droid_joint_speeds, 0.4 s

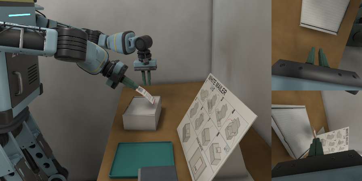R joints 87 -7 -112 82 28 -90 26, 507 65 168, 80 -18 -57, 56 -12 82, 0. L joints 71 28 -64 64 62 -89 -71, 564 247 123, 1 1 -100, -98 20 -1, 13. Torso joints 512. Base. Camera 533 -912 497, -3 94 -33, 100 0 -9

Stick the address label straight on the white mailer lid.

[-0.08, -0.03, -0.05, -0.05, -0.06, 0.01, 0.05, 1.00, 0.00, 0.00, 0.00, 0.00, 0.00, 0.00, 0.00, 0.88, 0.000, 0.000, 0.000, 0.000]
